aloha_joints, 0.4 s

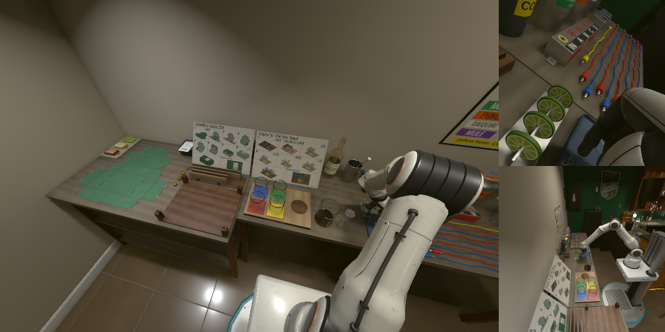R joints 22 39 100 -70 47 99, 599 -343 43, 0 0 -100, 3 -100 0, 32, tips 22 29 177, 21 104 178, 9 62 106, -14 57 94, -30 56 85. Torso joints 566. Base. Camera 22 175 817, 70 17 -69, 24 -97 0
[0.388, 0.679, 1.739, -1.230, 0.824, 1.734, 0.24, 0.022, 0.029, 0.177, 0.021, 0.104, 0.178, 0.009, 0.062, 0.106, -0.014, 0.057, 0.094, -0.030, 0.056, 0.085, 0.566, 0.000, 0.000, 0.000]

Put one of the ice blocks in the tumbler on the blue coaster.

[0.388, 0.679, 1.739, -1.231, 0.824, 1.734, 0.14, 0.022, 0.040, 0.177, 0.021, 0.095, 0.178, 0.009, 0.062, 0.106, -0.014, 0.057, 0.095, -0.030, 0.056, 0.085, 0.566, 0.000, 0.000, 0.000]
